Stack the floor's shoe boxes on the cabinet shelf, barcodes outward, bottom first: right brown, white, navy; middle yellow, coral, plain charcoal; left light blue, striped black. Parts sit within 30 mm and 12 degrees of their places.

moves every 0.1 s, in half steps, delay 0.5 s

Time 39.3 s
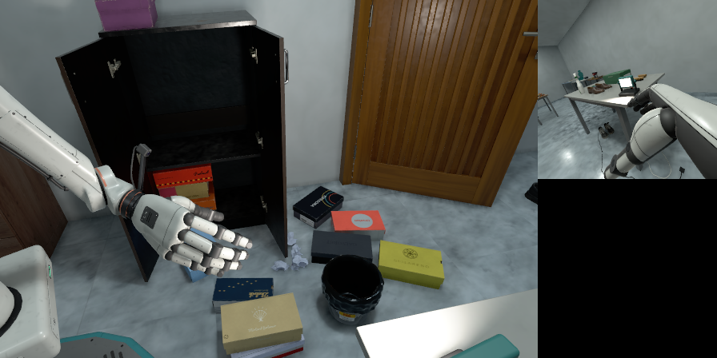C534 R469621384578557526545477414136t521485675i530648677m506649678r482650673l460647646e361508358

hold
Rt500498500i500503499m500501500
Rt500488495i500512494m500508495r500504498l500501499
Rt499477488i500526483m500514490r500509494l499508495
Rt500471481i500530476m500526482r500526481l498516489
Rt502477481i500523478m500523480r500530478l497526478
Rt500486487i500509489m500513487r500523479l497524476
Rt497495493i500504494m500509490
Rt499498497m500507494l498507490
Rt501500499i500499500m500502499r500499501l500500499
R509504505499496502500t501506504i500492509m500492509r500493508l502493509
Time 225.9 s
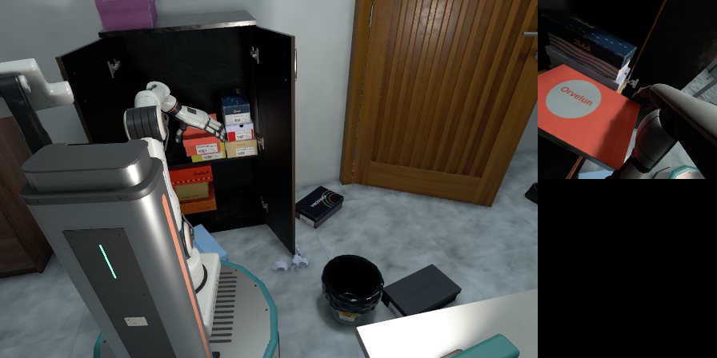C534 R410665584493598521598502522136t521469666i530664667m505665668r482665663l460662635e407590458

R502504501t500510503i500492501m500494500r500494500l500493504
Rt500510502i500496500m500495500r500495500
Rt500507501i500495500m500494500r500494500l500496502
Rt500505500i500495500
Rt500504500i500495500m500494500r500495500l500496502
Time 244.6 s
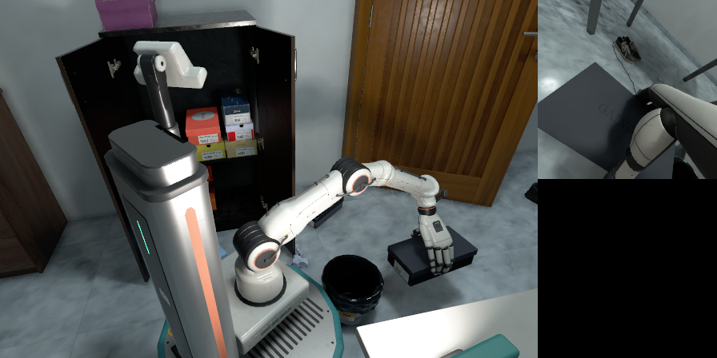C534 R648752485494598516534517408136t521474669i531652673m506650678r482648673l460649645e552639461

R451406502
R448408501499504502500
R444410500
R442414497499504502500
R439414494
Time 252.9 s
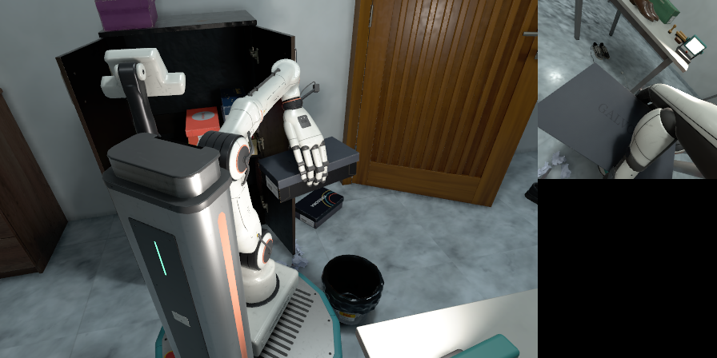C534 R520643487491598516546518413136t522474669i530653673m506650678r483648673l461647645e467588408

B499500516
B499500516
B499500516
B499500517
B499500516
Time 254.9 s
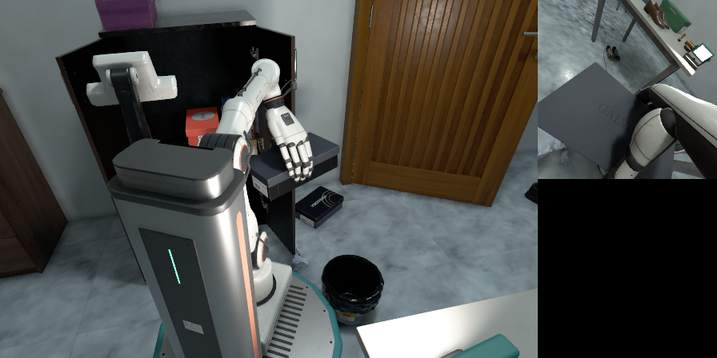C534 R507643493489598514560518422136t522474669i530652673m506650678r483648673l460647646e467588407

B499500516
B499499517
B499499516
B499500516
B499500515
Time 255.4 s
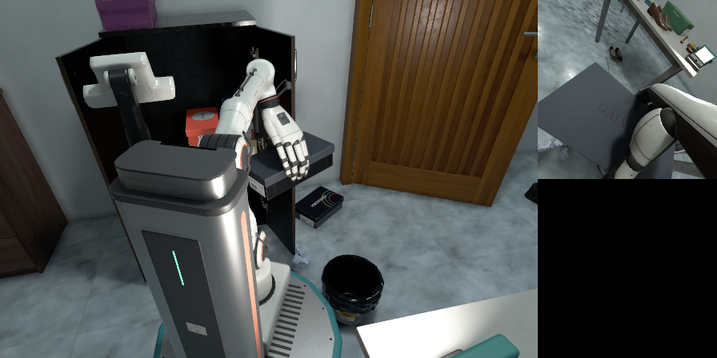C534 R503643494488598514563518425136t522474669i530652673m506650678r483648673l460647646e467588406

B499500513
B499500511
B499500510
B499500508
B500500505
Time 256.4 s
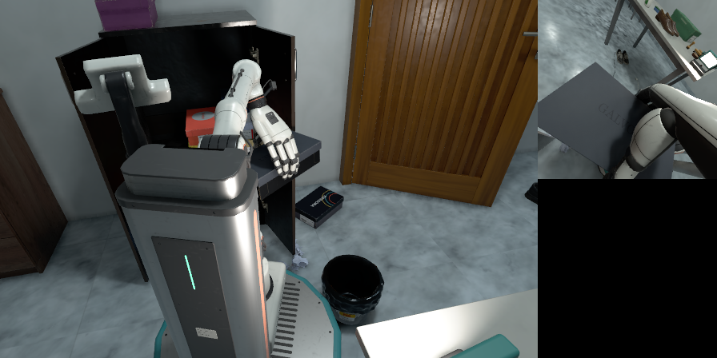C534 R494643496487598512571518432136t522474669i530652673m506650678r483648673l460647646e467588405

B500500508
hold
B500500501
B501500502
B502501503
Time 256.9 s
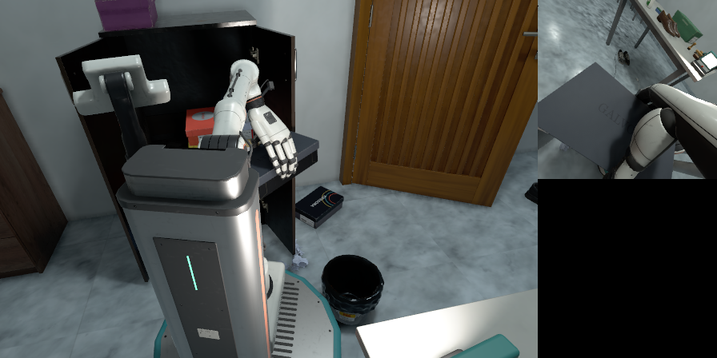C534 R492643497487598512572518433136t522474669i531653672m506650678r482648673l460647646e467588405

B503501504
B503501504
B504501505
B504502507
B505503508
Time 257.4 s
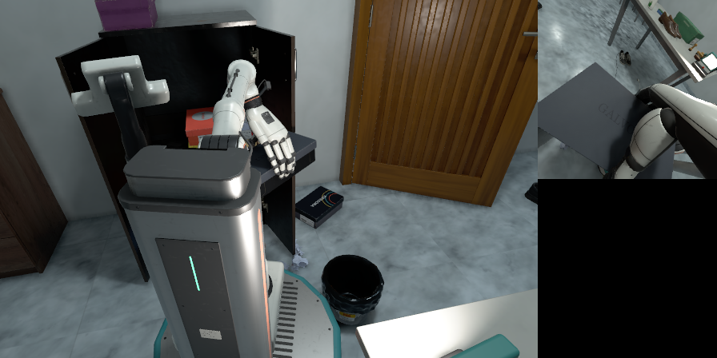C534 R491643497486598512573518434136t522474669i531653672m506650678r482648673l460647646e467588405

B505503508
B506502509
B507502510
B508503511
B508504512
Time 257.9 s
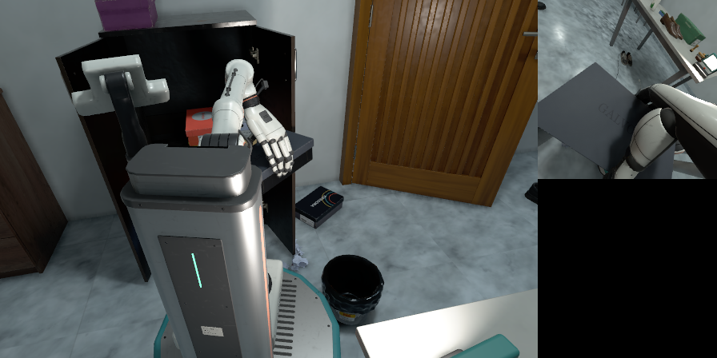C534 R489643500486598512574518436136t522474669i531653672m506650678r482648673l460647646e467588407

B507504512
B508504512
B509503513
B509504514
B509504514
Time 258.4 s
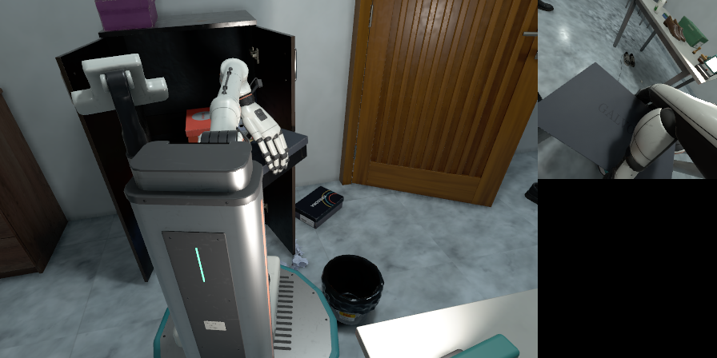C534 R484643504486598511577518438136t522474669i531653672m506650678r482648673l460647646e466588411

B509504514
B510504515
B510504515
Ri500493502 B510504515
B510504515
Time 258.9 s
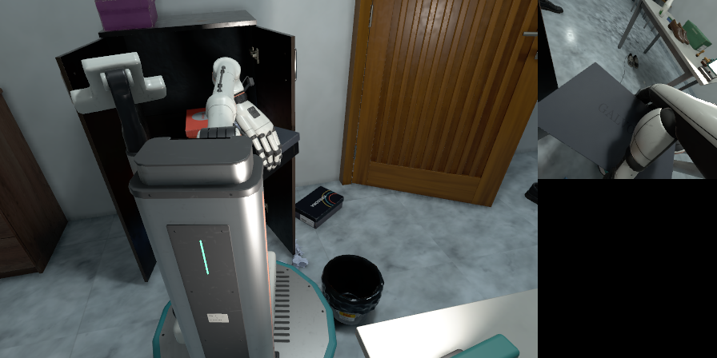C534 R478643510485598510580518442136t522474669i531653672m506650678r482648673l460647646e464588416

B510505515
B510505515
B509504515
B509504515
B510504514
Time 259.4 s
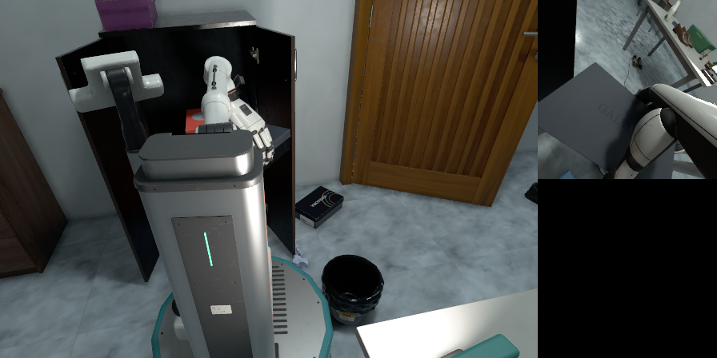C534 R471643516485598510583518447136t522474669i531652672m506650678r482648673l460647646e462588421

B510504514
B509504514
B508504513
B508504513
B508503512
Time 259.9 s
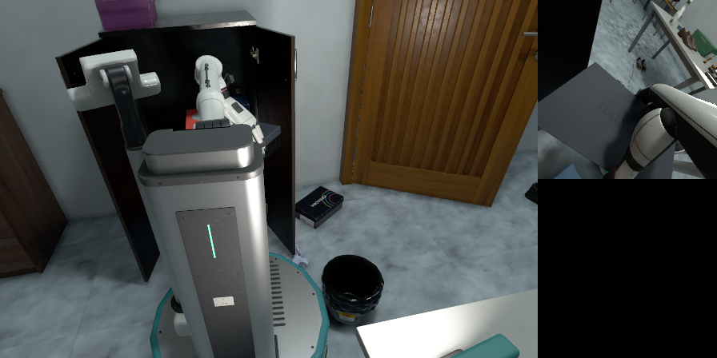C534 R463643521484598509586518452136t522474669i530652672m506650678r482648673l460647646e460588427

B508503511
B507503511
B506503510
B506503509
B506502508
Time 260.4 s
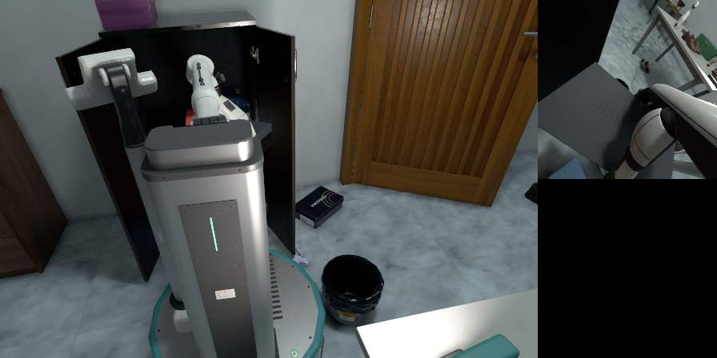C534 R455643526484598508588518456136t522474669i530652672m506650678r482648673l460647646e457588431

B505502508
B504502507
B504502506
B503501504
B502501503
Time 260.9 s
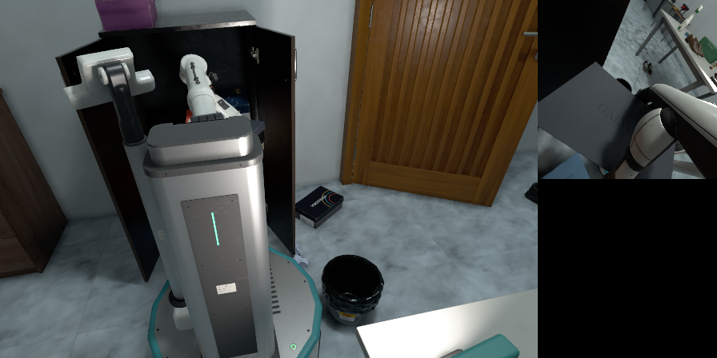C534 R450643530483598507590518460136t522474669i530652672m506650678r482648673l460647646e455588435

B502501503
hold
hold
B501500502
B503501505
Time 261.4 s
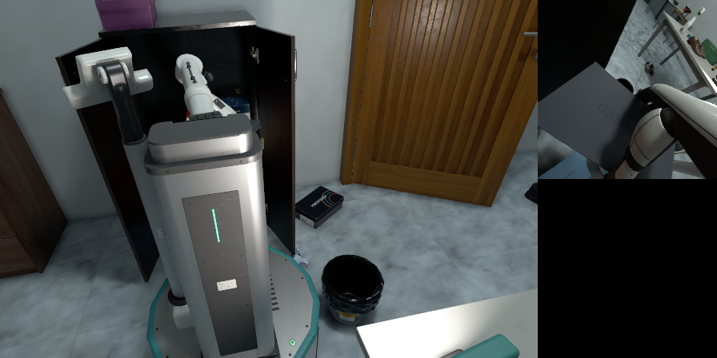C534 R446643532483598507591518462136t522474669i530652672m506650678r482648673l460647646e454588437

B505502508
B507503510
B508504512
B509504513
B508504513
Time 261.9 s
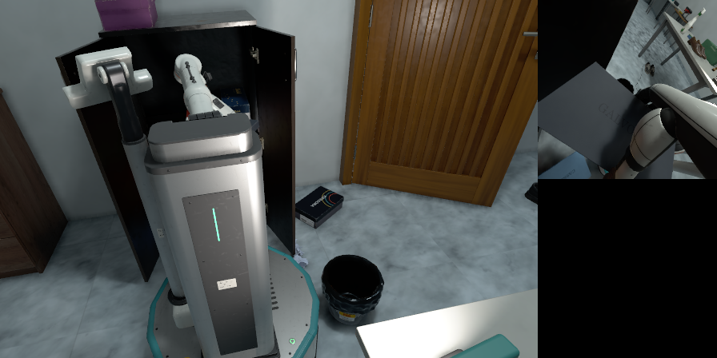C534 R445643532483598507591518463136t522474669i530652672m506650678r482648673l460647646e454588438

B507503511
B505502508
B504501505
hold
hold
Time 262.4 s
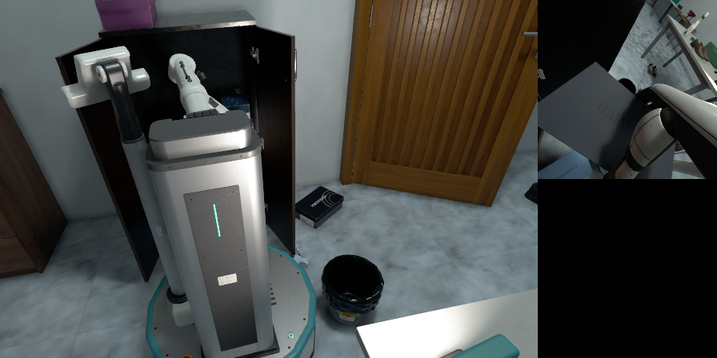C534 R439643535483598506592518466136t522474669i530652672m506650678r482648673l460647646e451588441

hold
hold
R482496503500494500500
R465492506500486500500
R450490512500478500500
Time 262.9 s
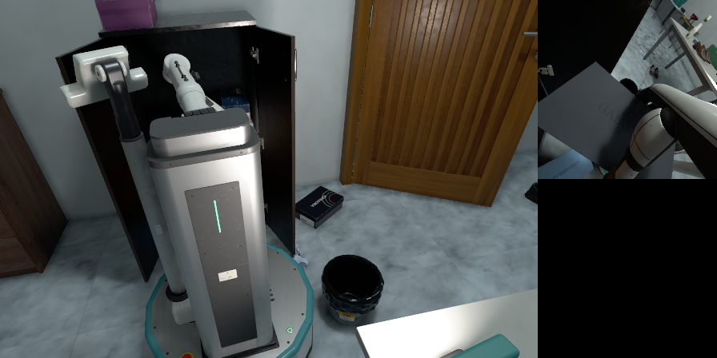C534 R435643538483598505593518469136t522474669i530652672m506650678r482648673l460647646e450588444

R444492519500474500500
R445494530500470500500
R449496537499468502500
R460498544499470502500
R470500545499472502500
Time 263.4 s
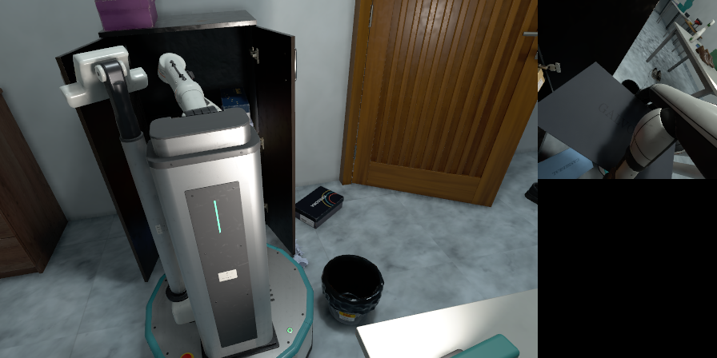C534 R430642538483598504595518476136t522474669i530652672m506650678r482648673l460647646e450588445

R480498540496476501500
R488494534494480500500
R494494525494486500500
R497496516496492499500
R498498508498496499500
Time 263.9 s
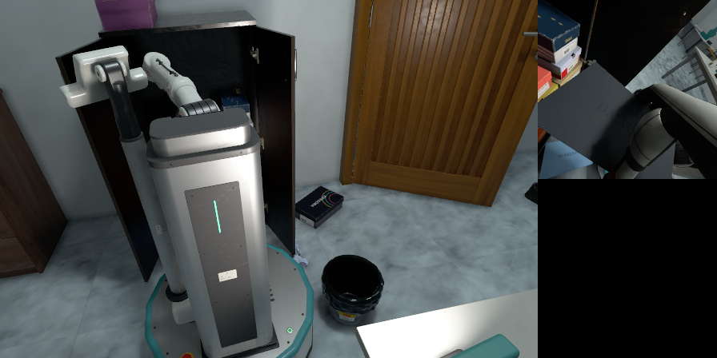C534 R416641547483599498599517503136t522474669i530652672m506650678r482648673l460647646e447586454

R499496504
hold
hold
hold
hold
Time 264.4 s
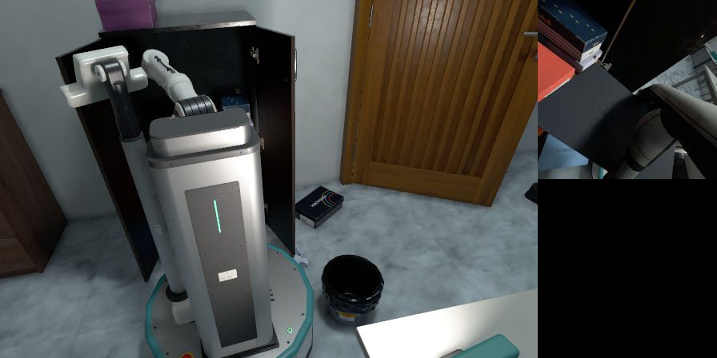C534 R413641554485598490597516516136t522474669i530652672m506650678r482648673l460647646e443586461

hold
hold
R501498498
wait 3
R494500515503500503500
R486500531507500506500
R485500552
R488500567
R489504578502500501500
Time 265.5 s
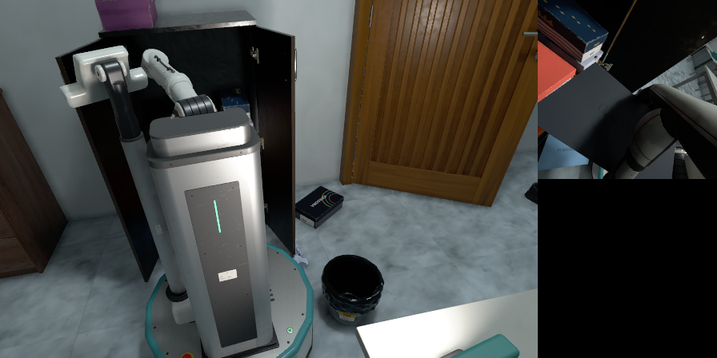C534 R413641554485598490597517516136t522474669i530652672m506650678r482648673l460647646e443586462

R491502581
R490502583
R490502583
R491502581
R491500581
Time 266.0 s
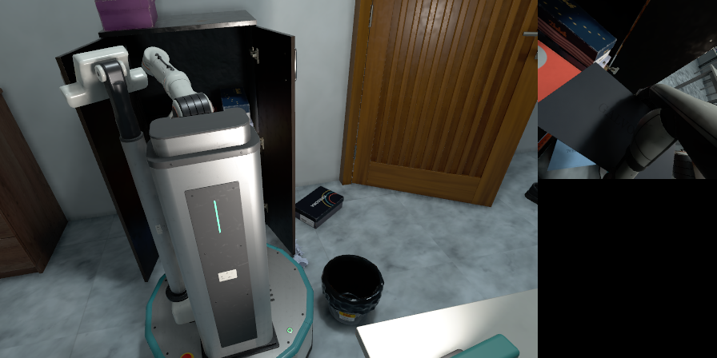C534 R410641565483598492597518517136t522474669i530652672m506650678r482648673l460647646e438587470

R491500581
R491500581
R490500574
R493500567
R495502553
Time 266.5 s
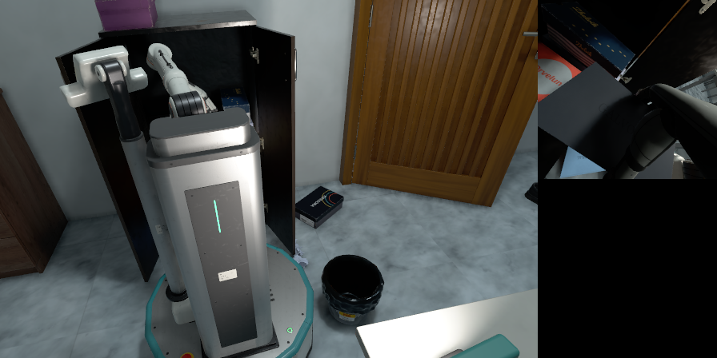C534 R407642588483598492597518517136t522474669i530652672m506650678r482648673l460647646e430593490

R495504538
R497508524
R498512512
R499514504
R500514500t496513504i500495502m500489501r501497501l501497501
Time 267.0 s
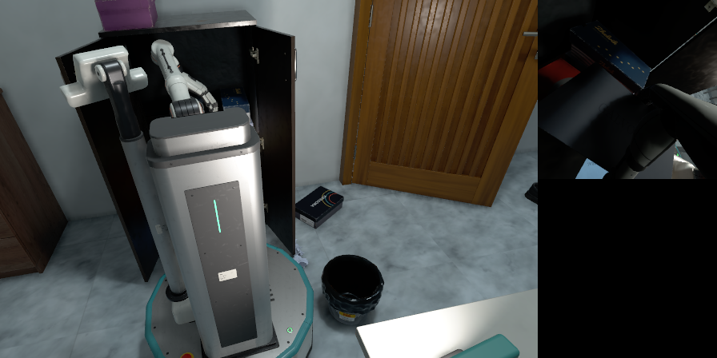C534 R404643609483598492597518517136t522474669i530652672m506650678r482648673l460647646e422606512

R501508498t499504502i500498501m500496501r500499500l500499500
R501506498500500500500t500500499i500500499m500501500r500501500l500501500
Rt499500499i500501499m500501499r500501499l500501500
Rt499500499i500502499m500502499r500502499l500502499
Rt497499499i500502498m500502498r500503499l500502499
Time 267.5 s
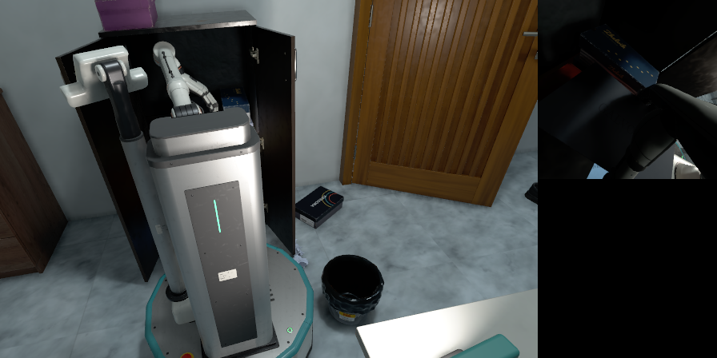C534 R403647615482598493597519517136t522474669i530652672m506650678r482648673l460647646e420612519

Rt499498498i500507495m500507496r500508496l501504497
Rt502490493i500516489m500517488r500516490l499518485
Rt502490493i500515491m500515489r500513491l500517486
Rt498494496i500508495m500510492r500508493l499510491
Rt497500500i499501501r500507495l500501499
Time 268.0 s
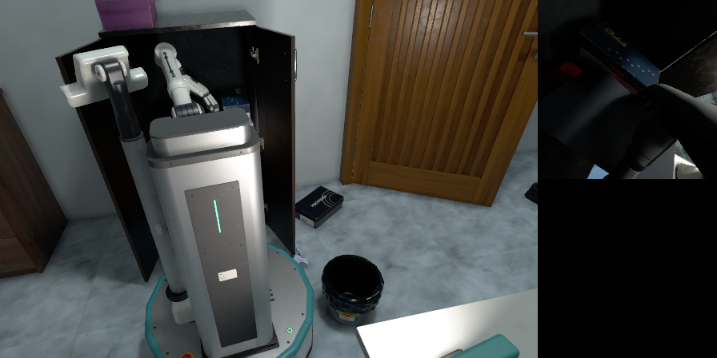C534 R403648615482598493597519517136t523470668i530655671m506651677r482649672l460649644e421611518

Ri499498503
Ri500498502r500503498
hold
hold
hold
